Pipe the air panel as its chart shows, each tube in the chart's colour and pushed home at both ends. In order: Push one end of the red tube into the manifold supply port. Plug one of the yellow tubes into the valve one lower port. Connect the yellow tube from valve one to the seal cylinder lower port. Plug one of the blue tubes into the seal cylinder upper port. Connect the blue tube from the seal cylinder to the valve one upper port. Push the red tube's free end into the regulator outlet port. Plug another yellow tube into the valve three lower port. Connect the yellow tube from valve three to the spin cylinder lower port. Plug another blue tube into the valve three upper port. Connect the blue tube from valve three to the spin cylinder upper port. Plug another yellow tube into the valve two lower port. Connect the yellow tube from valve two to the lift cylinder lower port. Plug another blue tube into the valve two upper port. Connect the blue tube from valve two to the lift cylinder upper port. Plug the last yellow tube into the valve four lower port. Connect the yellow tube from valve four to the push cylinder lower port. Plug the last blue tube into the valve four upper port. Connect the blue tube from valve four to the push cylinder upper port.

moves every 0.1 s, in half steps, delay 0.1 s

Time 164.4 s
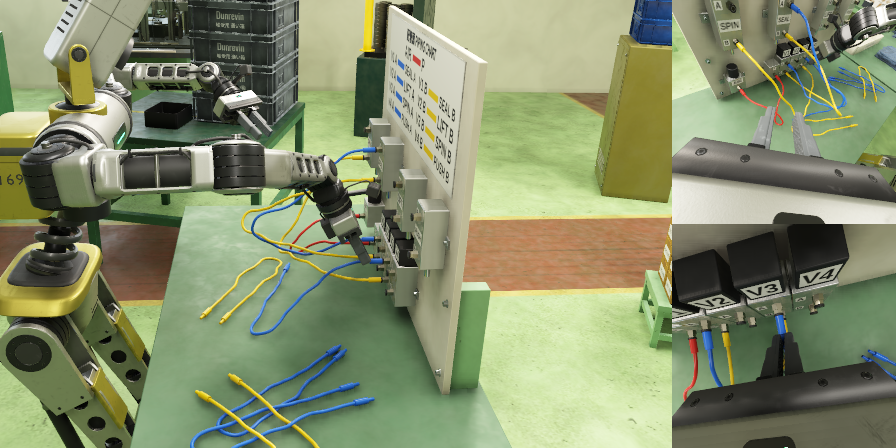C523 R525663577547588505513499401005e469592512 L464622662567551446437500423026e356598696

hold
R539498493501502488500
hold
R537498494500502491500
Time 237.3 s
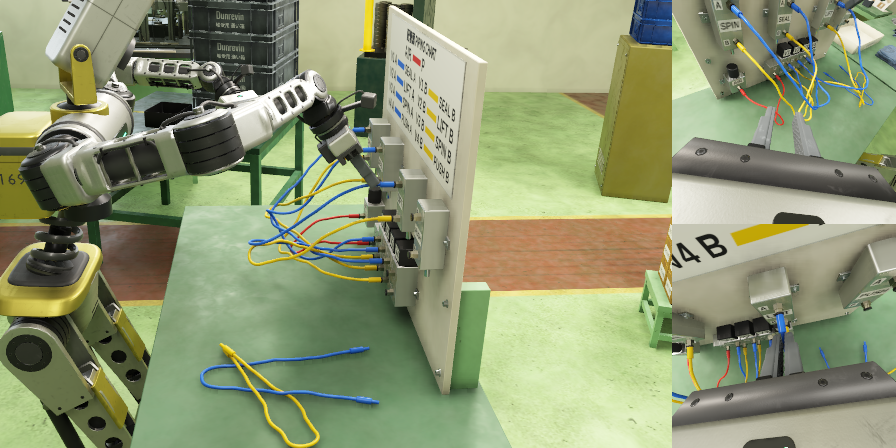C523 R526615561560579507512500401005e462576492 L465622662566552446437500423025e356593695

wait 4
R500500500500500500521
hold
hold
hold
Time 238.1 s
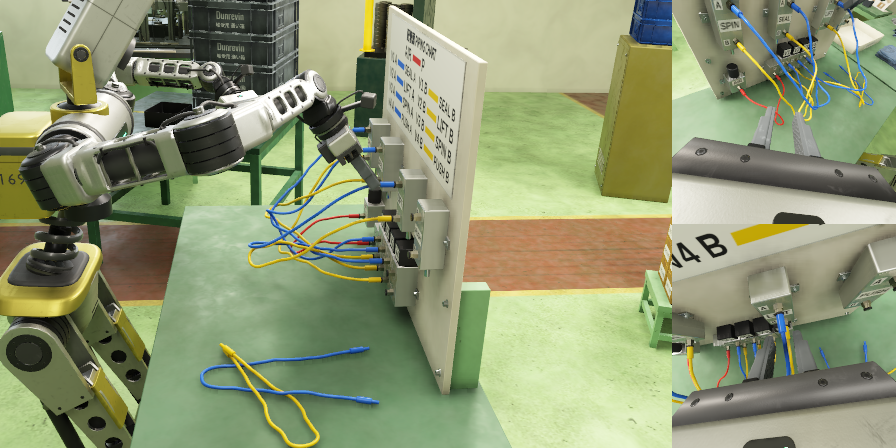C523 R526615561560579507512500401026e461576492 L465622662566552446437500423025e356593695

R500498500
hold
R490486498
R474466496
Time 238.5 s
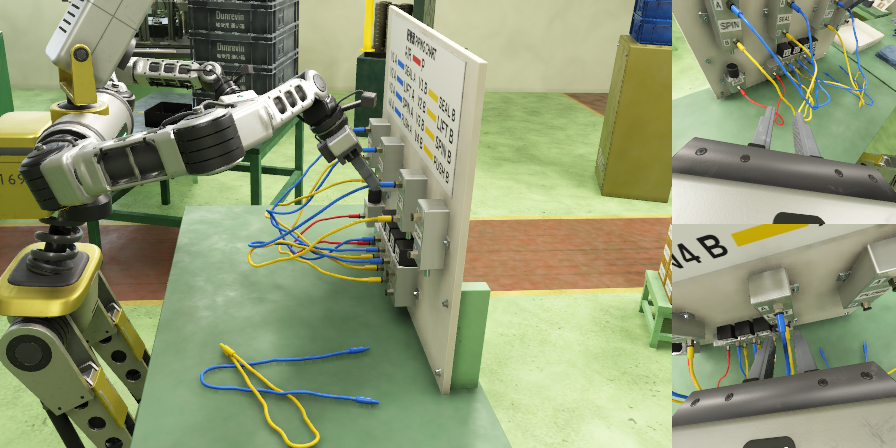C523 R526614561560580507512499401026e461576492 L465622662566552446437500423025e356593695

R460458481501498502500
R452468458500496504500
R460498430500494509500
R477534410499492512500
